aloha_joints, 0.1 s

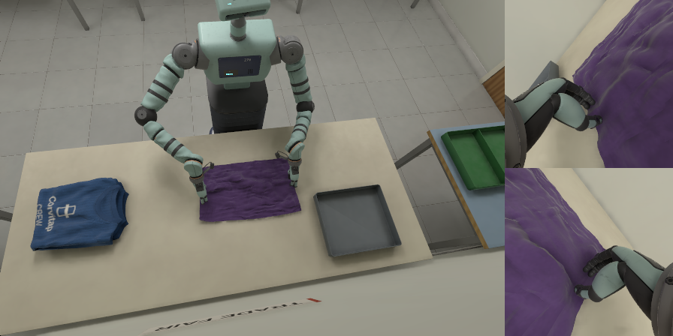R joints 53 53 -64 89 52 -58 74, 574 -231 13, 2 1 -100, 100 6 2, 27, tips 13 18 103, 18 58 105, 3 59 105. L joints 29 24 -20 94 36 -87 59, 550 206 13, 2 0 -100, -100 -6 -2, 23, tips 13 -22 104, 18 -56 105, 3 -58 105. Torso joints 265. Base. Camera 955 -130 1202, -39 12 -92, 15 99 6
[0.505, 0.423, -0.354, 1.641, 0.631, -1.519, 1.023, 0.28, 0.013, -0.022, 0.104, 0.018, -0.056, 0.105, 0.003, -0.058, 0.105, 0.927, 0.918, -1.112, 1.545, 0.900, -1.020, 1.289, 0.34, 0.013, 0.018, 0.103, 0.018, 0.058, 0.105, 0.003, 0.059, 0.105, 0.265, 0.000, 0.000, 0.000]

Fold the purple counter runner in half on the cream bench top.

[0.497, 0.424, -0.356, 1.645, 0.627, -1.515, 1.024, 0.43, 0.013, -0.012, 0.105, 0.018, -0.058, 0.105, 0.003, -0.060, 0.105, 0.920, 0.920, -1.112, 1.551, 0.892, -1.018, 1.293, 0.52, 0.014, 0.005, 0.103, 0.018, 0.061, 0.105, 0.003, 0.062, 0.105, 0.265, 0.000, 0.000, 0.000]
